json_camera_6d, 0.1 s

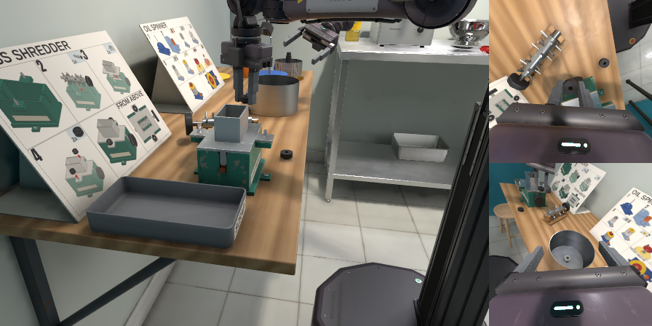R 179 -357 1132, -73 60 -33, -69 -60 42, 110. L 2 -151 820, -1 90 43, 78 28 -56, 28. Base. Camera 351, 1 -90 -43
{"right": {"position": [0.179, -0.357, 1.132], "rotation": [-0.053, -0.530, -0.847, -0.685, -0.597, 0.417], "gripper": 0.110}, "left": {"position": [0.002, -0.151, 0.820], "rotation": [0.627, -0.326, 0.708, 0.779, 0.275, -0.563], "gripper": 0.028}, "base": [0.000, 0.000, 0.000]}

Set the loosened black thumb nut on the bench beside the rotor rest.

{"right": {"position": [0.179, -0.357, 1.132], "rotation": [-0.053, -0.529, -0.847, -0.685, -0.597, 0.416], "gripper": 0.110}, "left": {"position": [0.030, -0.146, 0.832], "rotation": [0.864, -0.211, 0.456, 0.503, 0.370, -0.781], "gripper": 0.017}, "base": [0.000, 0.000, 0.000]}
